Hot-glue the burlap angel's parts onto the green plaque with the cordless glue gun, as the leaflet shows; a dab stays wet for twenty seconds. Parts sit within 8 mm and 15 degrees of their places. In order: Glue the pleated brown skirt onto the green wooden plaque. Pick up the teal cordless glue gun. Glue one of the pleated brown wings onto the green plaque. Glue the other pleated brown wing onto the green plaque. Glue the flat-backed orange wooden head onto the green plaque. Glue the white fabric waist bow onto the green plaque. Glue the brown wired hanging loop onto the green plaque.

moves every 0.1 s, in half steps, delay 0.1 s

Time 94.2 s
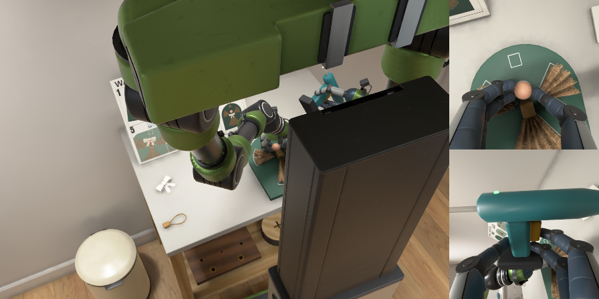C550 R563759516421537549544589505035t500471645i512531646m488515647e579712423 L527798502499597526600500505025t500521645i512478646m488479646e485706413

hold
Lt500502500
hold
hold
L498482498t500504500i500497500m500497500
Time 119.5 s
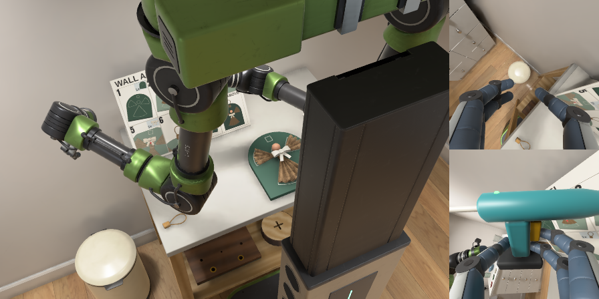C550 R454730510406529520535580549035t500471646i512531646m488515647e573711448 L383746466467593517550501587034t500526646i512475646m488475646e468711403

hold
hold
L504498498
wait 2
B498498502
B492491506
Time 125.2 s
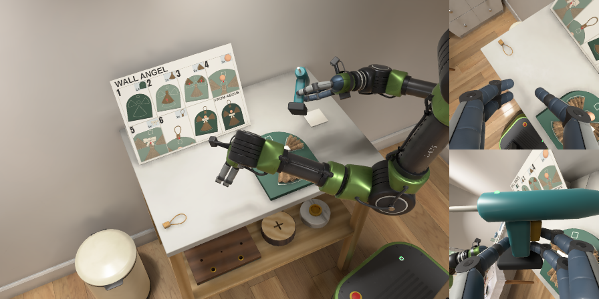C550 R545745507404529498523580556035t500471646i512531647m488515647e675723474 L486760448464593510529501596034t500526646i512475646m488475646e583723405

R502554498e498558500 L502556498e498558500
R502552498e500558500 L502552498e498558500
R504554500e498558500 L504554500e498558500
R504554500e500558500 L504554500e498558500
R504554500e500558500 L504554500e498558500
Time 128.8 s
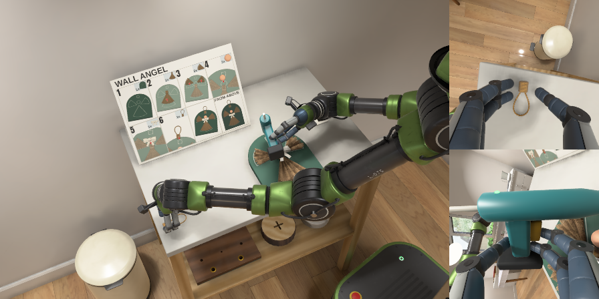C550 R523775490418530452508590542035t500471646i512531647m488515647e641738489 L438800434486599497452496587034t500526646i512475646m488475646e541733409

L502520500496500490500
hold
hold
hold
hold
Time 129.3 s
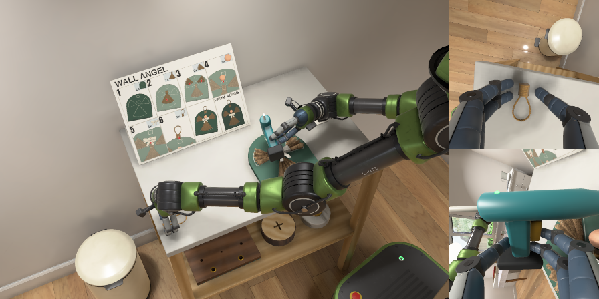C550 R523776490418530452508590542035t500471646i512531647m488515647e641737489 L438803434492600496452500587034t500526646i512475646m488475646e535728410

Lt500496500i500503500m500503500
Lt500495500i500504500m500504500
Lt500495500
Lt500495500i500504500m500504500
Lt500495500i500504500m500504500
Lt500495500i500504500m500504500
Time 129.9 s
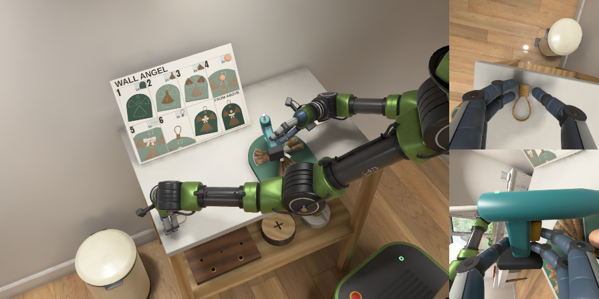C550 R523776490418530452508590542035t500471646i512531647m488515647e641737489 L438803434492600496452500587024t500521645i512479646m488479646e535728410

Lt500495500i500504500m500504500
Lt500495500i500504500m500504500
Lt500499500i500504500m500504500
Lt500497499i500501500m500501500
Lt500494497i500503498m500503498
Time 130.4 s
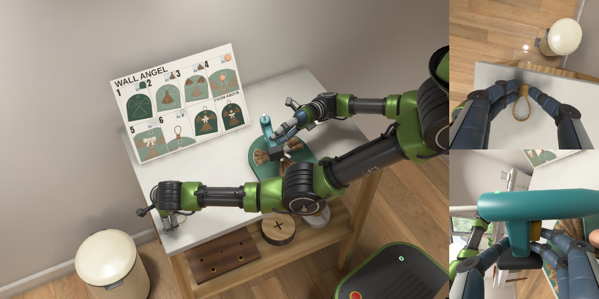C550 R523776490418530452508590542035t500471646i512531647m488515647e641737489 L438803434492600496452500587015t500516646i512484647m488484647e535728410

Lt500491496i500505498m500505498
hold
Li500506498m500506498
hold
Lt500494498
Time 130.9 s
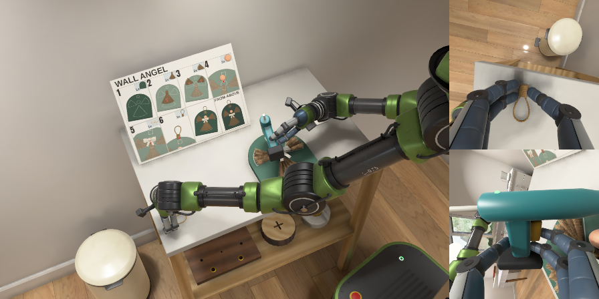C550 R523776490418530452508590542035t500471646i512531647m488515647e641737489 L438803434492600496452500587012t500513644i512484646m488484646e535728410

Li500506498
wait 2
Rt500517495i500485497m500484494
Rt500527489i500477493m500477489
Rt500532487i500473492m500473487
Rt500530487i500476492m500471486
Rt500529488i500479493m500470485
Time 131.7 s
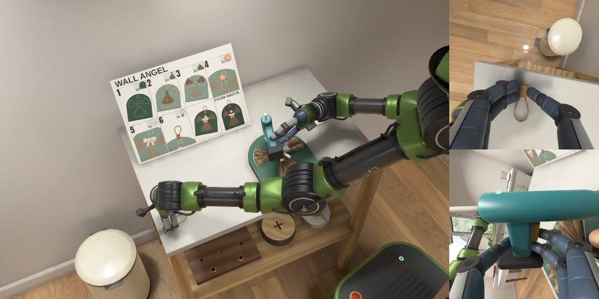C550 R523776490418530452508590542030t500474644i512526646m488516647e641737489 L438803434492600496452500587010t500512644i512485646m488485646e535728410

Ri500481494
hold
hold
Rt500523491i500485495m500476489 L504472498
Rt500518495i500489497m500480492 L506448500500504500500
Rt500515496i500492498m500482493 L510434510498522506500
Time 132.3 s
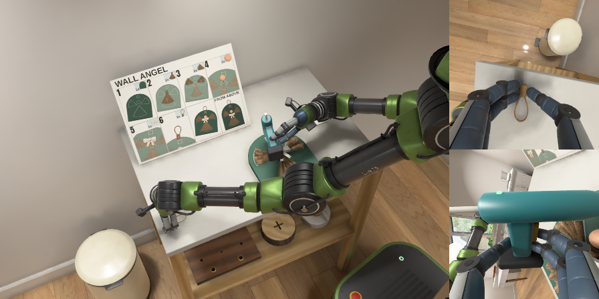C550 R523776490418530452508590542030t500474644i512526646m488516647e641737489 L438802434492600496452500587010t500512644i512485646m488485646e535728410

R506494500t500512497i500492498m500484494 L515438521496542510500
R510480502506500502500t500511498i500491498m500485495 L521452529493560516500
R522466507514498507500t500510498i500491498m500486495 L523466531489570520500
R547468516531496515500t500509498i500491498m500487495 L523476531487574524500
R579476527549494526500i500492498 L523482531485574525500
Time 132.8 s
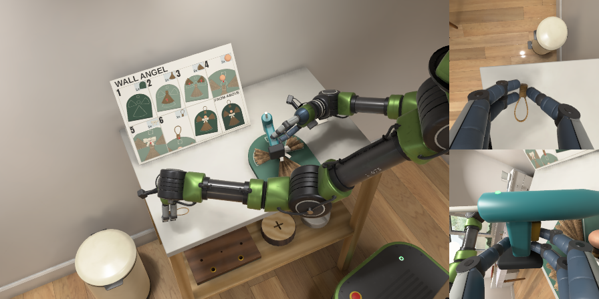C550 R525773491417531453507589546034t500472645i512530647m488515647e643739489 L440792438482598495481501598010t500512644i512485646m488485646e539732410

R607490538563494532500t500509498m500487495 L525488529485574525500
R624496547571494537500 L523488531483574527500
R634502551573494537500 L525492531481574527500
R638508551575496535500t500509498 L523492533481574527500
R634518549577498533500i500492498m500488495 L525494533479574527500
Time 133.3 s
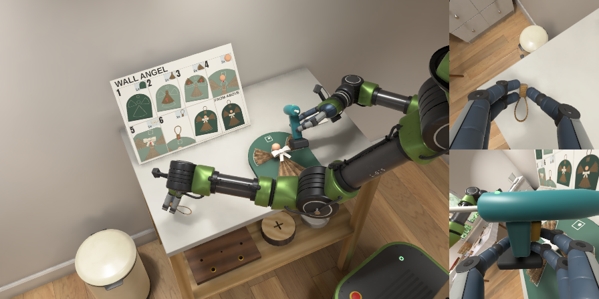C550 R545772499412530463488561578034t500472645i512531647m488515647e659746485 L444790445463593498530514595009t500512644i512485646m488485646e544735412

R628530545579500529500 L527494535479574527500
R615546538579500523500t500509498 L529494535477572527500t500496499i500505498m500506498
R601562532575500517500 L531496537477572527500
R577570523564498510500 L533496537475572525500
R556568514546498506500 L533498539475572525500
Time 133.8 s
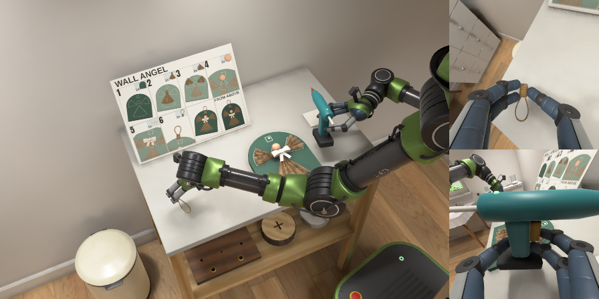C550 R568780508407530479482511598035t500471646i512531646m488514647e676751477 L448789452447585507566535567009t500513645i512486645m488486645e549738413

R532548507528498503500m500490497 L535498539473572525500
L536498541473572523500
L540498542471572523500
L542498544471572521500
L544498544469572521500
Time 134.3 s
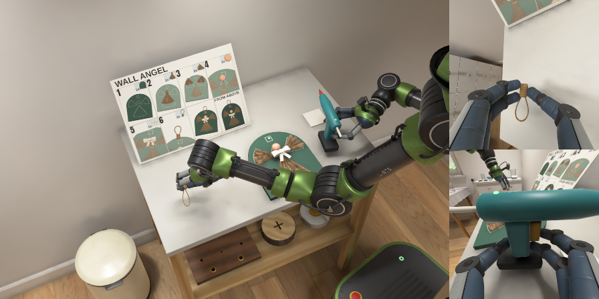C550 R573788509407531483480495598035t500471646i512531646m488514647e679752474 L455789460441578520580556521009t500513645i512486645m488487645e555741416

L546498544469572521500
L550500544467572519500
L550498546467572519500
L552498546465572517500
L552498548465572515500
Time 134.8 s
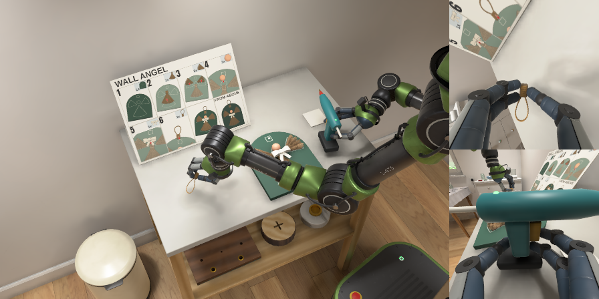C550 R573788509407532483481495598035t500471646i512531646m488514647e679752474 L464789469443576533570565470009t500513645i512486645m488487645e560743419

L554498548465572515500
L556498548465572513500
L558496548465572513500
L558496548465572513500
L560496550466572511500
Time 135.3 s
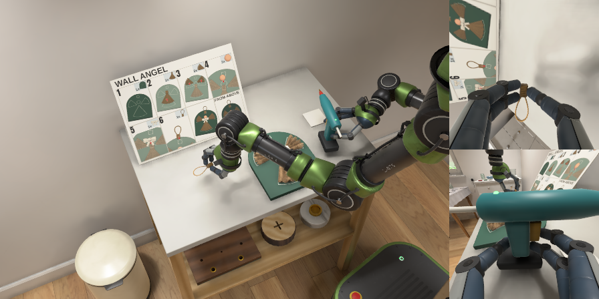C550 R573788509407532483481495598035t500471646i512531646m488514647e679752474 L474789479454579540538558428009t500513645i512486645m488487645e565744422

L562494550464572511500
L564492552464572509500
L566492553464572509500
L568492553464572507500
R502498498 L568492553464572507500
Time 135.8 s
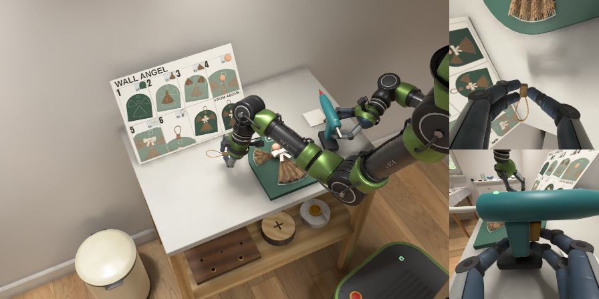C550 R573788509407532483481495598035t500471646i512531646m488514647e679752474 L486789489468587539494539408009t500513645i512486645m488487645e569744426

L570490555464572505500
L572490555464572505500
L576490557466572505500
L578490557466572503500
L580490557466572503500
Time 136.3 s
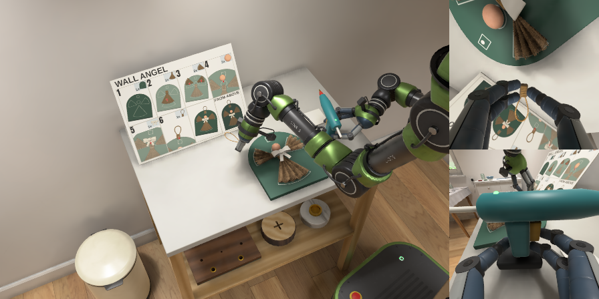C550 R573788509407532483481495598035t500471646i512531646m488514647e679752474 L500787500482594529449516416009t500513645i512486645m488487645e573744431

L582490557466572501500
L582492557466570501500
L578496553468568499500
L568504547474556499500
L555512534482544499500
